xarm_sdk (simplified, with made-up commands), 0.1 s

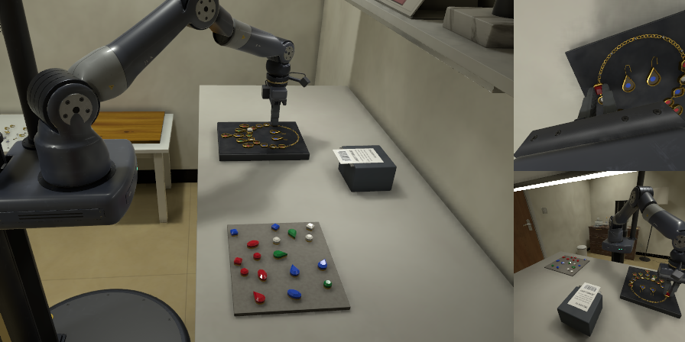R 573 372 864, 0 0 -100, -2 -100 0, 14. Base. Camera 335 -870 1428, 13 85 -51, 99 -12 4
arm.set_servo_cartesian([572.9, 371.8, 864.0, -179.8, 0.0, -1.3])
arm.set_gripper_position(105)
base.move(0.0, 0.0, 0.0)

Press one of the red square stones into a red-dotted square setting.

arm.set_servo_cartesian([573.9, 371.7, 864.0, -179.8, 0.0, -1.3])
arm.set_gripper_position(182)
base.move(0.0, -0.2, 0.0)
